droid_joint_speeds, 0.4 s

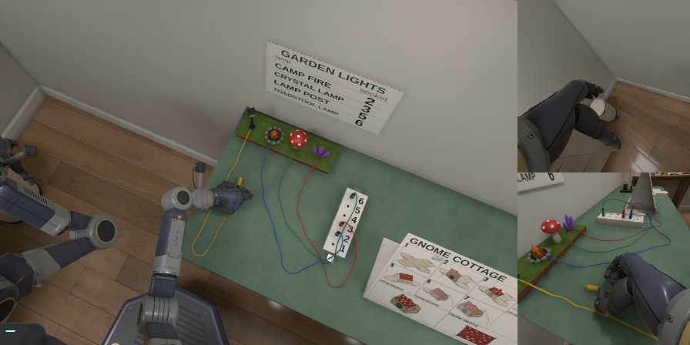R joints -52 37 39 56 -72 -72 131, 604 -82 25, 62 1 -79, 3 -100 1, 11, tips 17 28 106, 17 66 108, 6 43 74, -10 41 65, -21 39 59. L joints -7 47 43 126 -44 -111 -14, 368 418 264, 6 1 -100, -54 -84 -4, 96, tips 15 12 123, 21 -106 124, 4 -106 125, -13 -107 122, -28 -104 102. Torso joints 624. Base. Camera 276 -305 1287, 30 14 -94, 42 -91 0

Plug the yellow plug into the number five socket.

[0.22, 0.21, 0.01, -0.36, 0.06, 0.07, -0.31, 0.89, 0.000, -0.001, 0.003, 0.000, 0.000, 0.001, 0.000, 0.000, 0.000, 0.000, 0.000, 0.000, 0.000, 0.000, 0.000, 0.00, 0.00, 0.00, 0.01, 0.00, 0.00, 0.00, 0.00, 0.000, 0.000, 0.000, 0.000, 0.000, 0.000, 0.000, 0.000, 0.000, 0.000, 0.000, 0.000, 0.000, 0.000, 0.000, 0.000, 0.000, 0.000, 0.000]
